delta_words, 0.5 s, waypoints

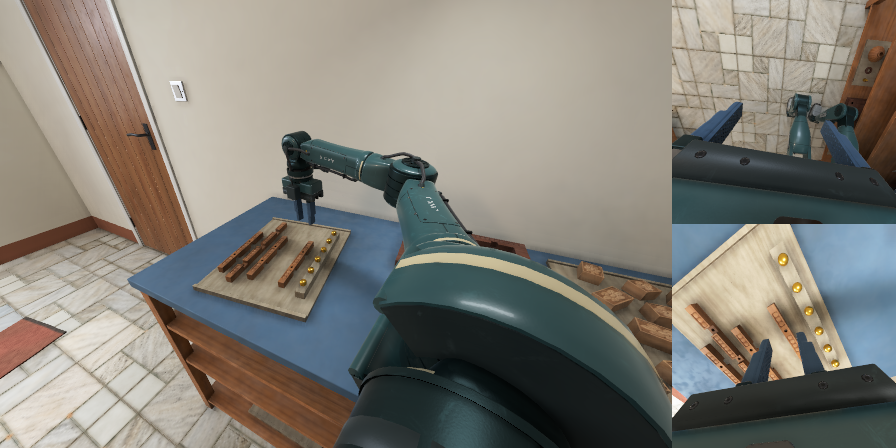R -90 329 610, 3 100 2, 81 -1 -58, 36. L -379 322 -179, -1 100 0, 54 1 84, 110. Base. Head -57 30. Camera 470, 0 50 87, 100 0 0

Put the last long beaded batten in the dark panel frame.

R left 113 down 50 near 3 tipnear 2 ccw 18 tipleft 2 L right 0 B500500500 E501500
